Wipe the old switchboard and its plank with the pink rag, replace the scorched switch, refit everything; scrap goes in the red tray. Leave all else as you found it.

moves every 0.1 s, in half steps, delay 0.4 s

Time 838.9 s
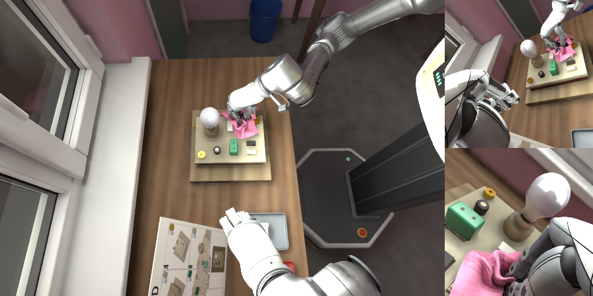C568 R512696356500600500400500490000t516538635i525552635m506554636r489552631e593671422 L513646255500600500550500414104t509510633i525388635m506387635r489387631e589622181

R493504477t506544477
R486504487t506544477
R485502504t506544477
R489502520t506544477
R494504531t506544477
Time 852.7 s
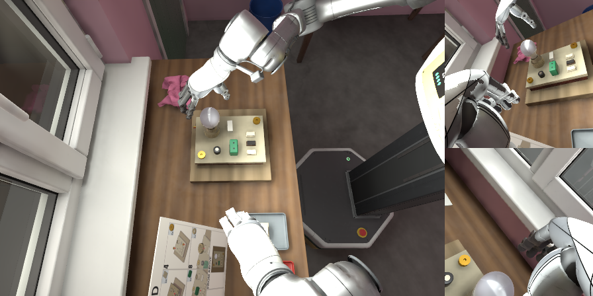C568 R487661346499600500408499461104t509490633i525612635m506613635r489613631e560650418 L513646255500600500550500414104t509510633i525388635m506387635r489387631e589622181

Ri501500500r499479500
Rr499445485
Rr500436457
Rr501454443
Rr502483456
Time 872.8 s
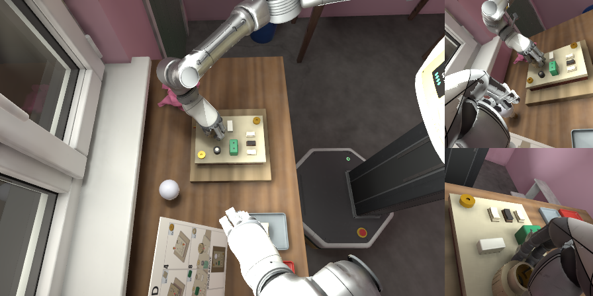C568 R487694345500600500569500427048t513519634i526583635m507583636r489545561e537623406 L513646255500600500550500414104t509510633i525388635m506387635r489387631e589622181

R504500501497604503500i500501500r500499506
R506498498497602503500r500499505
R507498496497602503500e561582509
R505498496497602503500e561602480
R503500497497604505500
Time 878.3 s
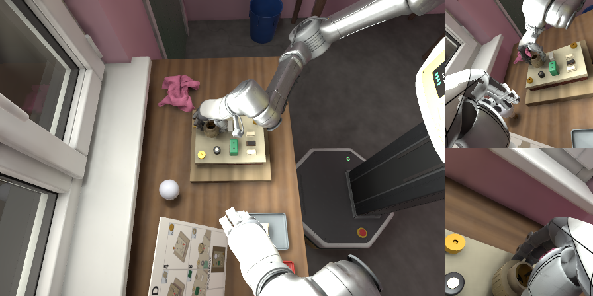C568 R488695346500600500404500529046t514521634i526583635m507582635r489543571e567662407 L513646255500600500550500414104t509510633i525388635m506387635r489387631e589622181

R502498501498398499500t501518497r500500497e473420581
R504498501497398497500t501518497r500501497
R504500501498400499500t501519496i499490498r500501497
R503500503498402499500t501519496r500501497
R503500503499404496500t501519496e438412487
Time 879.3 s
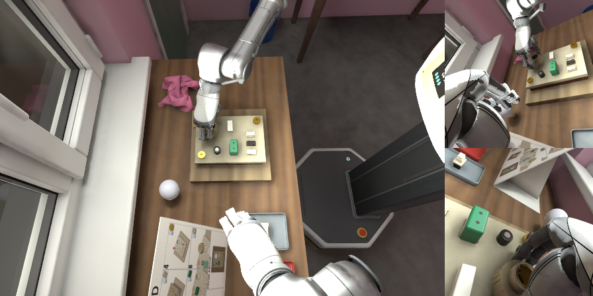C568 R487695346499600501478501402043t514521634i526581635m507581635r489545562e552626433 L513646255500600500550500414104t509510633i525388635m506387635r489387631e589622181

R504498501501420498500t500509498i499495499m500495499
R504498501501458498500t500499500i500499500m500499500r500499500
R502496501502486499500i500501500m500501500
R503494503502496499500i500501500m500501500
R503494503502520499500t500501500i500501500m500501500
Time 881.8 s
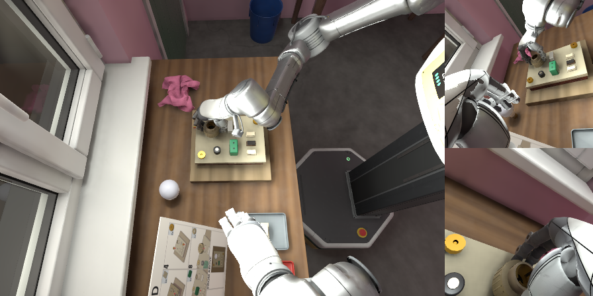C568 R487695345500600500404500529045t514520634i526582636m507582636r489543571e566661408 L513646255500600500550500414104t509510633i525388635m506387635r489387631e589622181

R502498501500412500500t501518496i499489498m499489497r500500497e495454589
R503498503500400500500t501518497r500500497
R503498503498398499500t501517497r500500497
R502498501498398499500t501517497r500500497
R502498501498400499500t501518497r500501497
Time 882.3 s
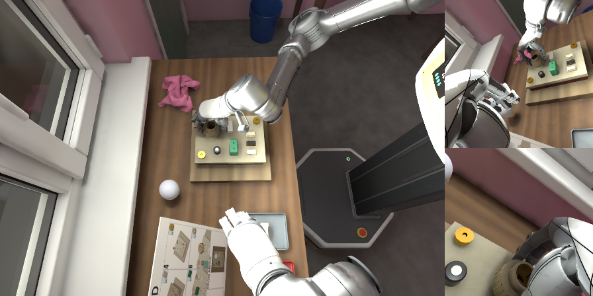C568 R488695345500600501400500503044t514522634i526582635m506582635r489543568e566659413 L513646255500600500550500414104t509510633i525388635m506387635r489387631e589622181

R502498501498402499500t501518497m501490498r500501497
R501498502498402499500t501518496
R501498502499404498500t500518496r500501498
R501498502499404498500t500519496
R502498499499400496500t500518496r500501499
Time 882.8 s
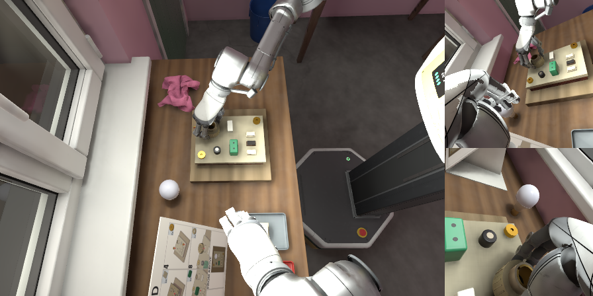C568 R487695346499600502439501421044t514521634i525581635m506581635r489544563e559638433 L513646255500600500550500414104t509510633i525388635m506387635r489387631e589622181

R502498499499398496500t500518496r500502499
R502498499501398498500t500518496
R504494499501408498500t500518496
R504486499501444498500t500518497
R504474499501480498500t500519497
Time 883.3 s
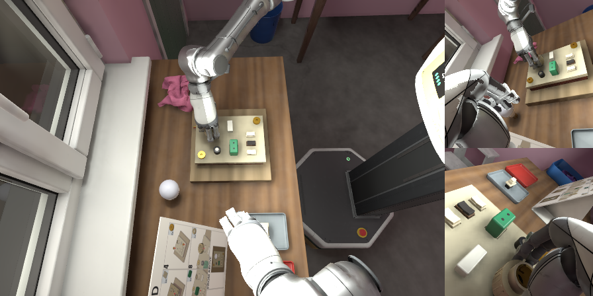C568 R487695346499600500526501403044t514521634i526581635m507581635r489545561e544621425 L513646255500600500550500414104t509510633i525388635m506387635r489387631e589622181

R505462503t500519496i499491499
R503452503t500519496
R502450501t500519496
R502456499t500519496e492474500
R502474499t500519496
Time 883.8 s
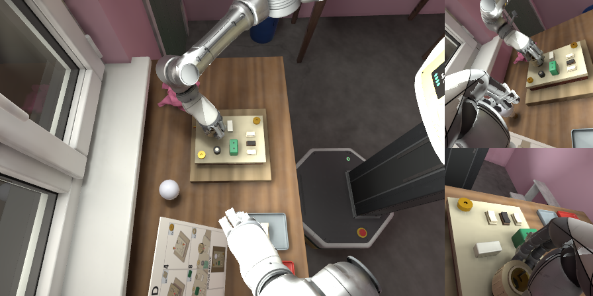C568 R487691345500600500572500430044t514520634i526581635m507581635r489547560e536619408 L513646255500600500550500414104t509510633i525388635m506387635r489387631e589622181

Rt500519496
R503498503t500519496
Rt500519496
Rt500519496
Rt500519496
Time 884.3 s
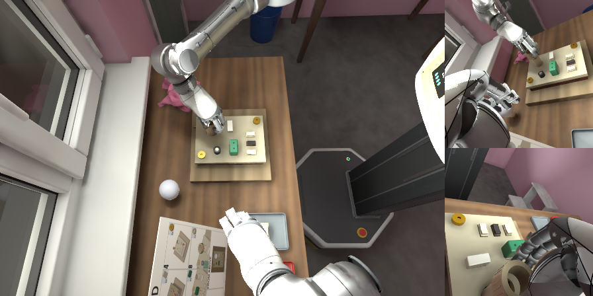C568 R487681345500600500572500430044t514521634i526581635m507581635r489547560e535613410 L513646255500600500550500414104t509510633i525388635m506387635r489387631e589622181

R491494505500514500500t500519496
R472484510500538500500t500519496
R453488518500556500500t500519496
R440504522501566502500t500519496
R430516524499572502500t500519496
R424518524499572502500t500519496e503506503
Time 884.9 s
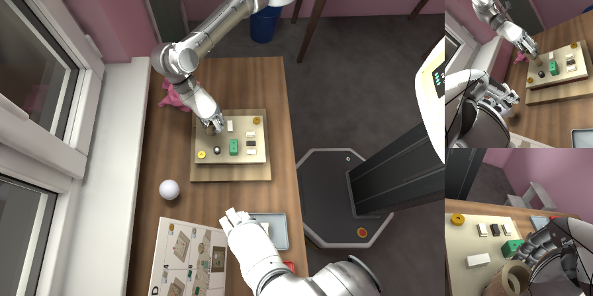C568 R486681345500600500569500427044t514521634i526581635m507581635r489547560e535613411 L513646255500600500550500414104t509510633i525388635m506387635r489387631e589622181

R426526526499570502500t500519496e502504499
R431534522499568502500t500519496
R449556517499558504500t500519496
R472580510501540504500t500519496
R488594508501524504500t500519496
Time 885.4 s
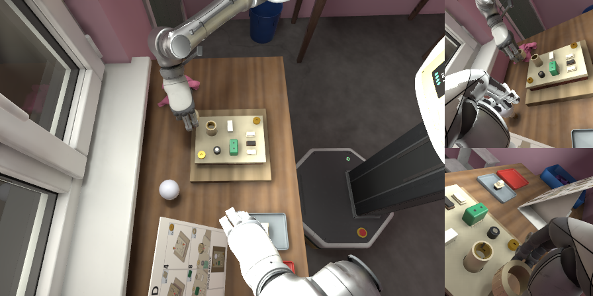C568 R469683351501600501515500401044t514521634i526581635m507581635r489547560e537614415 L513646255500600500550500414104t509510633i525388635m506387635r489387631e589622181

R499600502501516502500t500519496
R502580501t500519496
R504546501t500518496m500491498
R504518501501502504500t500509498i499496499m500496499
R504504501t500499500i500501500m500499500
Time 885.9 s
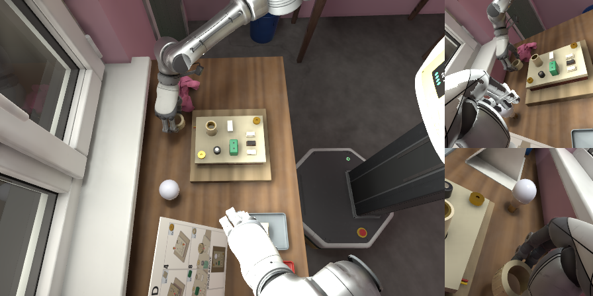C568 R457700354501600500471501404044t514521634i526581635m507581635r489547560e538622410 L513646255500600500550500414104t509510633i525388635m506387635r489387631e589622181

Rm500501500
Ri500501500
Rt500500499i500501500m500501500
Rt500499500i500502500m500502500
Rt499495500i500505500m500506500r500499501
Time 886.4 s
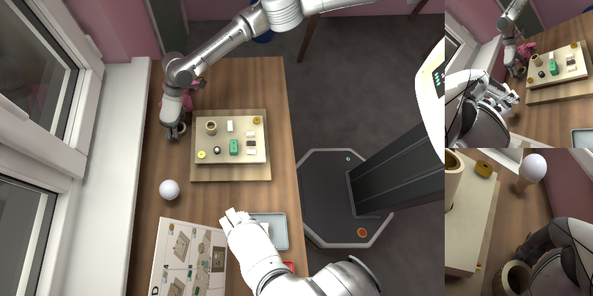C568 R457712354500600501467501406045t514520634i526581635m507581636r489547560e540629405 L513646255500600500550500414104t509510633i525388635m506387635r489387631e589622181

Rt499492500i500507500m500508500r500498505
Rt499494500m500506500r500497507
Rr500497507
Rr500499506
Rt500501500
Rt500501500r500500503
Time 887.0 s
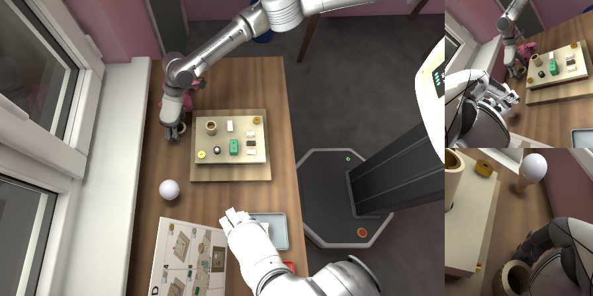C568 R457712354500600501467501406056t513514634i526587635m507587636r489546562e540629405 L513646255500600500550500414104t509510633i525388635m506387635r489387631e589622181

hold
hold
hold
hold
R504496501
hold
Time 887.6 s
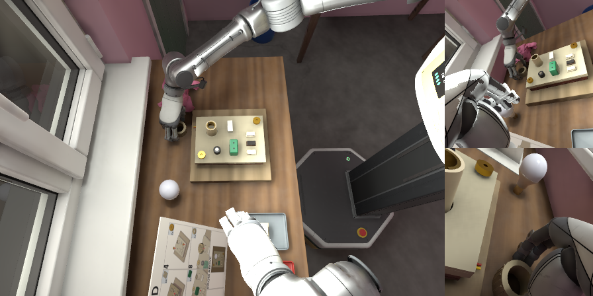C568 R457712354500600501467501406062t512512634i526590635m507590636r489543571e540629405 L513646255500600500550500414104t509510633i525388635m506387635r489387631e589622181

R505496503
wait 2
R504490501i499499500m500499500
R504452501498502501500t501504500i499496500m500496500e495474524
R504410501498506501500t501507500i500493500m500492500e494450552
R508390500500514500500t502510500i500490500m500490500
R519394494500524500500t501504500i500495500m500494500
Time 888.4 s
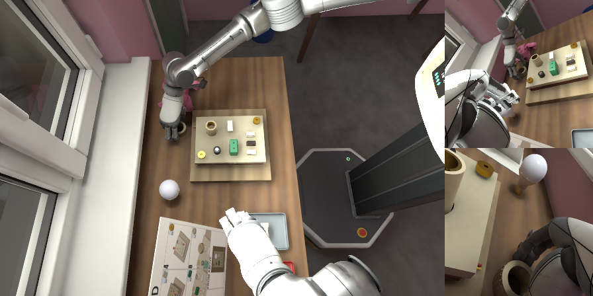C568 R457712354500600501467501406062t512512634i526590635m507590636r489543571e540629405 L513646255500600500550500414104t509510633i525388635m506387635r489387631e589622181

R543420481499538498500t501503500i500495500m500495500e519470565
R568444468499548498500t500503500e534506561
R586464458498550501500e541536547
R594476452498552501500t500502500i500498500m500498499
R598484449498556501500t500499500i500499500m499500500
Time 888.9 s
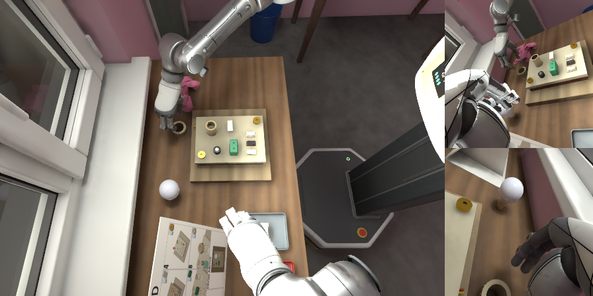C568 R458691354499600501457501410044t514520634i526580635m507580636r489543571e540616420 L513646255500600500550500414104t509510633i525388635m506387635r489387631e590622181

R597484447498558501500t500501500i500501500
R598484449500562500500i500501500m500501500
R596486449500566500500
R587500454500564500500
R574514462501556498500e496550428
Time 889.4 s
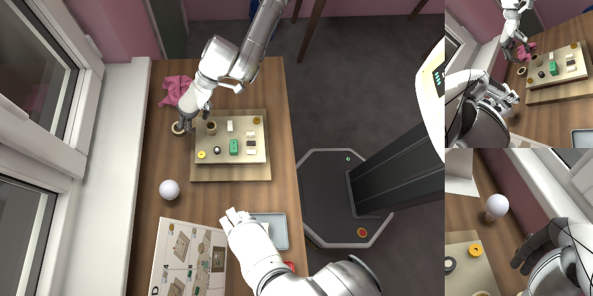C568 R480681342500600501420500440039t514522634i526577635m507577635r489543571e550625431 L513646255500600500550500414104t509510633i525388635m506387635r489387631e589622181

R548514478504534499500e490520453
R519506493504512499500e491504478
Re496500493
hold
R502498501500500500500
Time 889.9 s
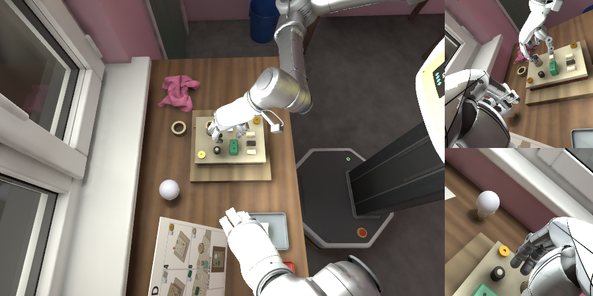C568 R505680329499600499400499496039t514523634i526578635m507578635r489543571e553643416 L513646255500600500550500414104t509510633i525388635m506387635r489387631e589622181

hold
R502512501
R501546502
R501568502
R502560501e516520499
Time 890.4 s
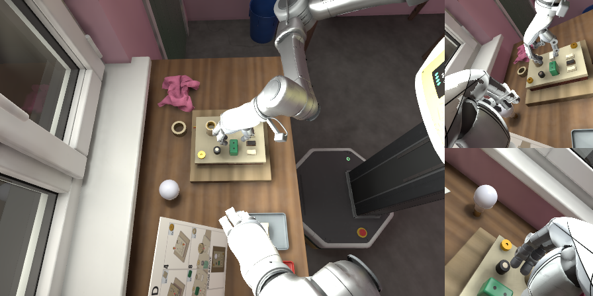C568 R506680329500600500400500499039t514523634i526578635m507578635r489543571e552643415 L513646255500600500550500414104t509510633i525388635m506387635r489387631e589622181

R502540501e511510501
Re504504501
R503504503
hold
R502498501t500502500i500497500m500497500
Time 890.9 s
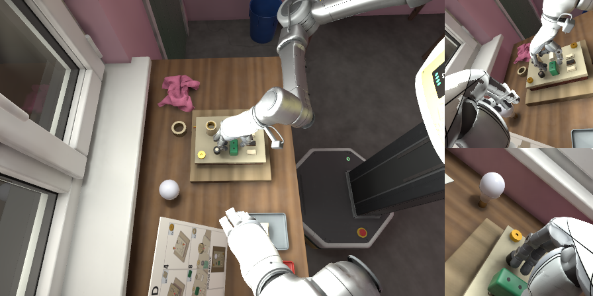C568 R506692329500600501400500498039t514523634i526578635m507578635r489543571e556648415 L513646255500600500550500414104t509510633i525388635m506387635r489387631e589622181

R502498501t501506500i500494500m500494500
Rt501509500i500491500m500491500
Rt502511500i500489500m500490500
Rt502510500i500489500m500489500
Rt500501499i500498499m500499499
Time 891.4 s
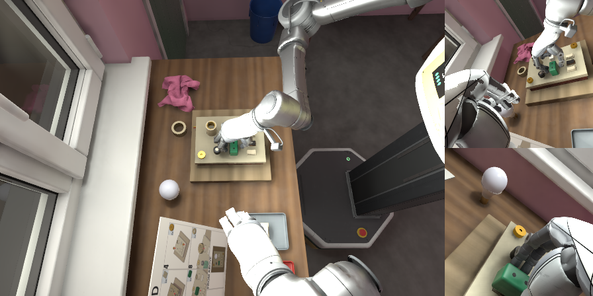C568 R506694329500600500400500499038t514524634i526578635m507578635r489543571e556648415 L513646255500600500550500414104t509510633i525388635m506387635r489387631e589622181

Rt501512496i498494497m499495497r500500498
Rt502523491i498490495m499490494r500500497
Rt503527490i498486495m499487494r500500497
R502498501t502525491r500500497
Rt502525491i498485496m499486495r500500497
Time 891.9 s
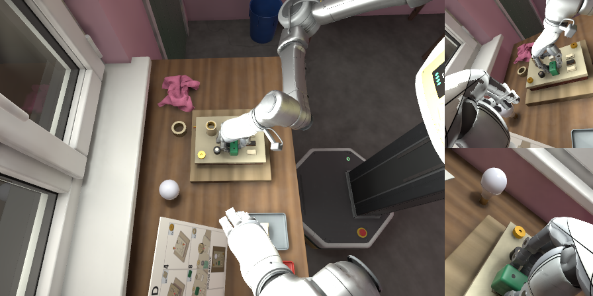C568 R505694329500600500400500499022t515531635i527569637m507569637r489543571e556648415 L513646255500600500550500414104t509510633i525388635m506387635r489387631e589622181

Rt502525491r500500497
Rt502525491r500500497
R502496501t502526490r500501497
R502494501t502526490r500501497
R502490501t502526491r500501497
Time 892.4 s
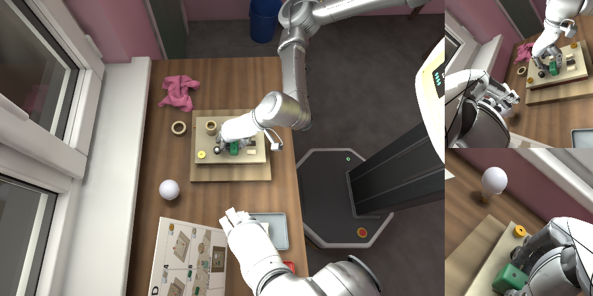C568 R506694329500600500400500499020t516533634i526569635m507569635r489543566e556649415 L513646255500600500550500414104t509510633i525388635m506387635r489387631e589622181

R502484501t502526491m500486494r500501498
R502478501t502526491i497485495
R502466501t502526491r500502499
R502454501t502526491
R502454501t502526490
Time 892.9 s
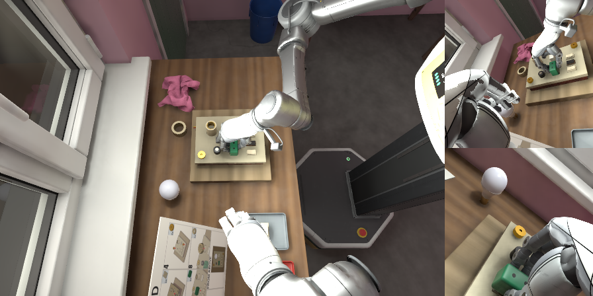C568 R506694329500600500400500498020t516533634i526569636m506569636r489545562e556648415 L513646255500600500550500414104t509510633i525388635m506387635r489387631e589622181

R502464501t502526490m499487494
R501480502t502526490e490488501
Rt502526490e494492502
Rt502526490
Rt502526490
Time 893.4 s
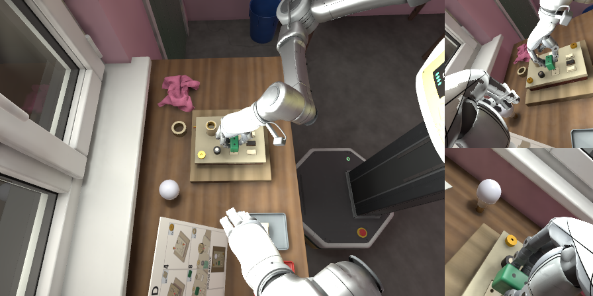C568 R506685329500600500400500498020t516533634i525569636m507569635r489547560e554646415 L513646255500600500550500414104t509510633i525388635m506387635r489387631e589622181

Rt502526490
Rt502526490
R501500502t502526490
Rt502526491i498486495
Rt502526491
Rt502526490
Rt502526490
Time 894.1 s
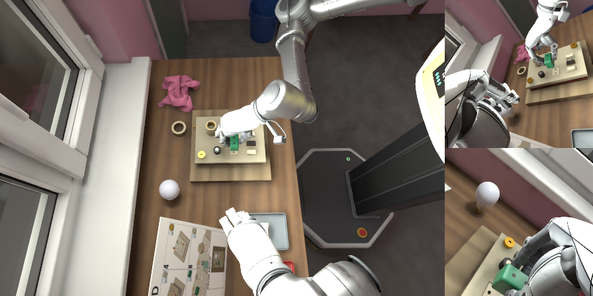C568 R506683329500600500400500498020t516533634i525569636m507569635r489547560e553644415 L513646255500600500550500414104t509510633i525388635m506387635r489387631e589622181

R502496501t502526490
R501464502t501526490
R499424504t501526490
R478424517t501526490e473458508
R450446529t501526490e476456517
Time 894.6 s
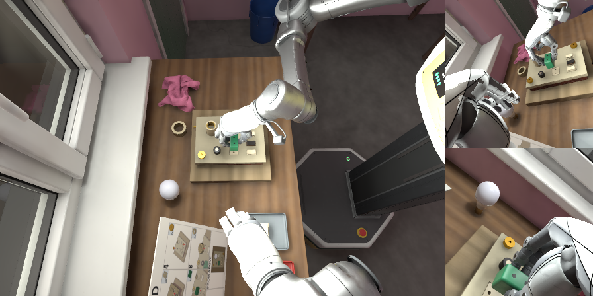C568 R505683329500600500400500498020t516532634i525569635m507569635r489547560e553645415 L513646255500600500550500414104t509510633i525388635m506387635r489387631e589622181

R428482540t501526491e488468522
R420514546t501526491e498480521
R418530547t501526491e503488518
R420534546t501526491e501492512
R420534546t501526491e500494506
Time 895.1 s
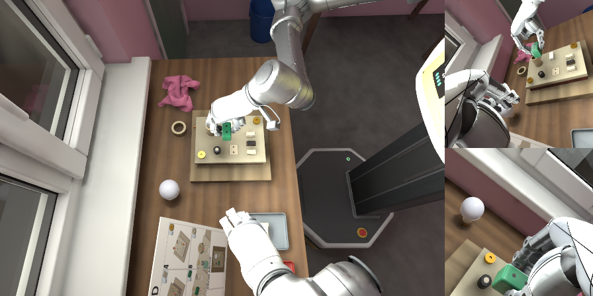C568 R496670334500600500400500498020t516532634i525569635m507569635r489547560e548636418 L513646255500600500550500414104t509510633i525388635m506387635r489387631e589622181

R418534547t501526491e498496501
R420538546t501526491e494496493
R422542546499502502500t501527491e492498488
R434554538t501527491
R454566528t501527491
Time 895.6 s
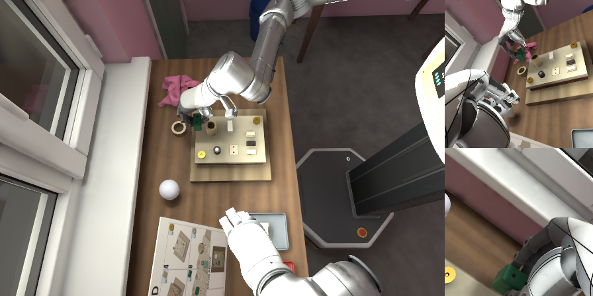C568 R475678344501600501400501498020t516532634i525568635m507569635r489547560e548633421 L513646255500600500550500414104t509510633i525388635m506387635r489387631e589622181

R476550517t501527490
R493520506t501527490
Rt501527490
R504500501t501526490
Rt501526490
